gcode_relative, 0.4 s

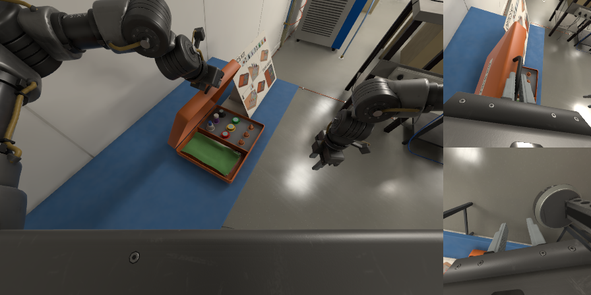R 410 -350 142, 0 0 -100, -100 9 0, 40. L 610 19 345, 61 -38 -70, -52 -86 1, 10. Base. Head 0 57. Camera 120 0 693, 54 0 -84, 0 -100 0

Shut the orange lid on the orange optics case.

T1 G91 G1 X-0.1 Y-0.3 Z-0.1
T2 G91 G1 X-24.0 Y-39.7 Z-24.4 A1.1 B-0.7 C0.0 S0.0
